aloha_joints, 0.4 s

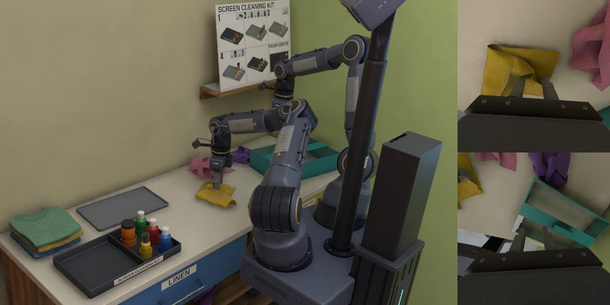R joints -12 19 -24 93 -14 67 -26, 453 -320 191, 0 0 -100, 34 -94 0, 34. L joints -63 85 -69 76 58 69 28, 503 -60 25, -1 0 -100, 51 -86 -1, 34. Torso joints 501. Base. Camera -549 1070 854, 61 -68 -41, -72 -69 7
[-1.105, 1.488, -1.206, 1.321, 1.021, 1.208, 0.487, 0.31, -0.206, 0.329, -0.416, 1.624, -0.236, 1.162, -0.446, 0.31, 0.501, 0.000, 0.000, 0.000]

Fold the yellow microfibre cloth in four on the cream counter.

[-1.131, 1.423, -1.229, 1.318, 0.968, 1.262, 0.495, 0.27, -0.206, 0.328, -0.416, 1.624, -0.236, 1.162, -0.446, 0.31, 0.501, 0.000, 0.000, 0.000]
